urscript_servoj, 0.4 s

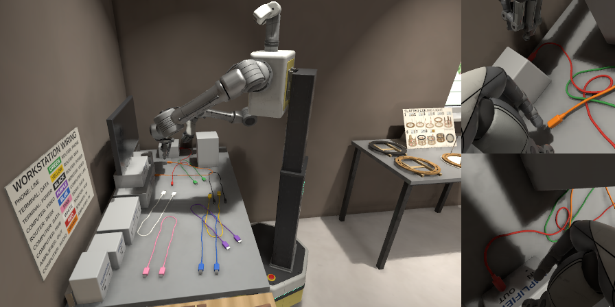R joints 20 18 -28 97 29 -79 -104, 644 -171 116, 71 -16 -68, -41 69 -59, 14, tips 15 29 134, 16 73 136, 7 47 80, -11 43 71. L joints 53 31 -78 80 69 -33 -23, 655 39 78, 12 4 -99, -21 98 1, 13, tips 15 -30 134, 16 -72 135, 7 -47 80, -11 -44 71. Torso joints 879. Base. Camera -208 1281 776, 30 -85 -42, -94 -34 1
servoj([0.3551, 0.3136, -0.4902, 1.6994, 0.5029, -1.3834, -1.8138]) # right
rq_move(220) # right
set_thumb([0.015, 0.029, 0.134]) # right
set_index([0.016, 0.073, 0.136]) # right
set_middle([0.007, 0.047, 0.080]) # right
set_ring([-0.011, 0.043, 0.071]) # right
servoj([0.9235, 0.5453, -1.3657, 1.3930, 1.2080, -0.5758, -0.4031]) # left
rq_move(222) # left
set_thumb([0.015, -0.030, 0.134]) # left
set_index([0.016, -0.072, 0.135]) # left
set_middle([0.007, -0.047, 0.080]) # left
set_ring([-0.011, -0.044, 0.071]) # left
set_torso([0.879])
set_base([0.000, 0.000, 0.0000])

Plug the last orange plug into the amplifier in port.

servoj([0.3540, 0.3135, -0.4904, 1.7019, 0.5025, -1.3842, -1.8132]) # right
rq_move(219) # right
set_index([0.016, 0.072, 0.136]) # right
set_ring([-0.011, 0.044, 0.070]) # right
servoj([1.0087, 0.3614, -1.3093, 1.0707, 1.6168, -0.7010, -0.7786]) # left
rq_move(221) # left
set_thumb([0.016, -0.030, 0.134]) # left
set_ring([-0.011, -0.044, 0.070]) # left
set_base([0.000, 0.000, -0.0001])
